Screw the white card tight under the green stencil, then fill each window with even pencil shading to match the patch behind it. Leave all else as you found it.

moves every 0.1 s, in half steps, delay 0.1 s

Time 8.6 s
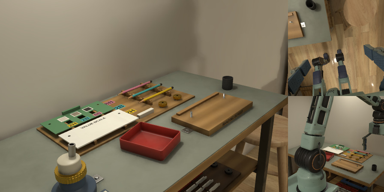C523 R612541476500600501563500578138e647436402

hold
B502502499
B508506498
B516512496
B524519494
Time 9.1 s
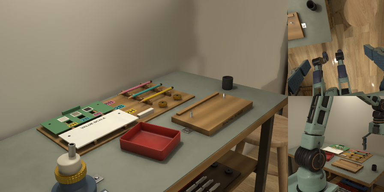C523 R610541476499600501563500577138e646436402

B531524491
B536528490
B540531489
B543533488
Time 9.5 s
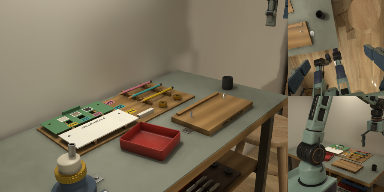C523 R595541478499600501565500576138e631436404

B544535487
B544535487
B542533488
B540530489
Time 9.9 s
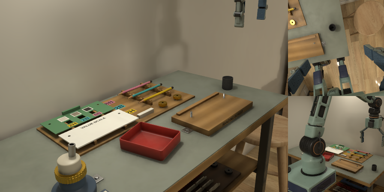C523 R575541482500600501568500573138e608436406

B535527490
B529523492
B522518494
B515511496
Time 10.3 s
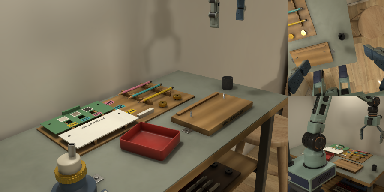C523 R560541485500600501570500571138e589436408

B507505498
hold
hold
hold
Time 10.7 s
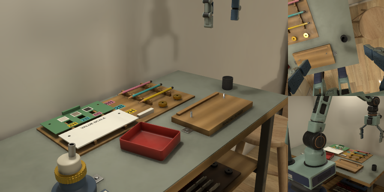C523 R557541486500600501570500571138e584436409

hold
hold
R479506485500512500500
R454514468500524500500
R436518458500530500500
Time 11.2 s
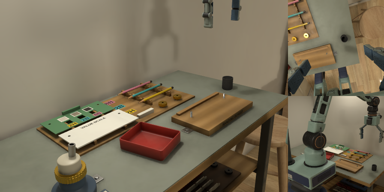C523 R555541485500600501573500568138e584436409

R431520455500534500500
R429522451500536500500
R429522451500536500500
R429522451500538500500
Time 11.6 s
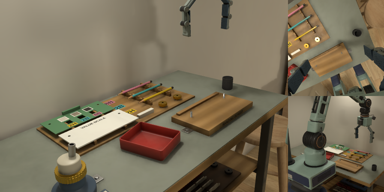C523 R541546475500600501588500548138e580436406

R428522453500538500466
R428522453499536502500
R426522452499536502500
R430522452500536500500
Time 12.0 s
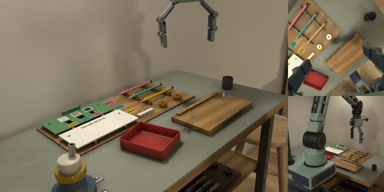C523 R525551464500600501598500522129e574437404

R429524451500538500500
R428524453500538500500
R428522453499538502500
R430524452501536503500
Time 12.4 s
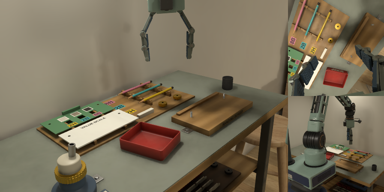C523 R509556453501600501600499494104e565440403

R428524453501536503500
R428526453500536500500
R428528453500538500500
R429528454501538503500
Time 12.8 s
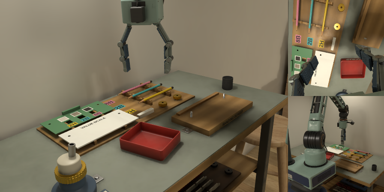C523 R494561443501600500594499467104e555445400

R431528455501536503500
R429532454499536502500
R429536454500536500500
R431540455502530501500
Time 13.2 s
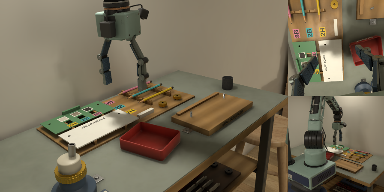C523 R478568433500600500581500442104e544452396

R434544455501522503500
R448548465
R466546478
R483528490500500500500
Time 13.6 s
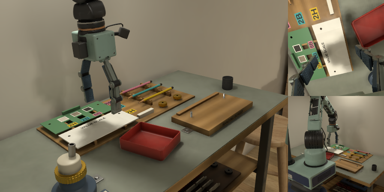C523 R465577423500600500571500429104e533461392

hold
hold
R502500501
hold
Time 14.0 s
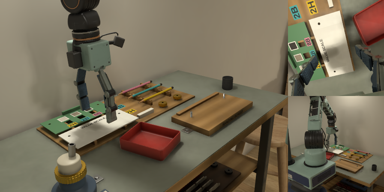C523 R463581422501600500570500429104e531464392

hold
R495516501499500502470
R491532504
R494536503
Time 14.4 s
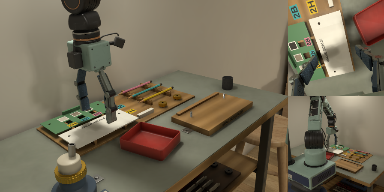C523 R462582422500600500571500429101e530465392

R496530500
R498522499
R500514500
R504506498
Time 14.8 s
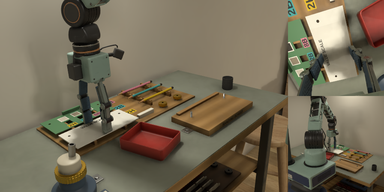C523 R461589422500600500570500429074e527469393

R506506494
R507506492
R508506493
R506502494
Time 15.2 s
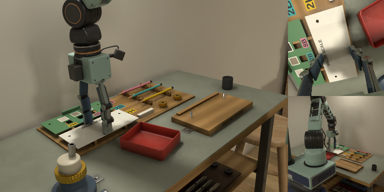C523 R462589422499600500570501429075e528468393

R505496496499500497523
hold
R499496502500500500500
R499500502
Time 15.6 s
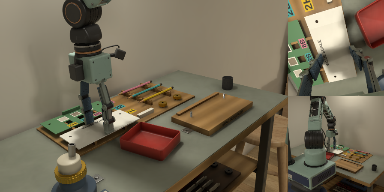C523 R462588421500600500570500429080e528467392

R499504502
R500510500
R500512500
R500510500
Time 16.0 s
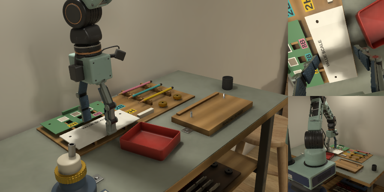C523 R462589421500600500570500429098e528468392

R500508500
hold
hold
R501500498500500500487
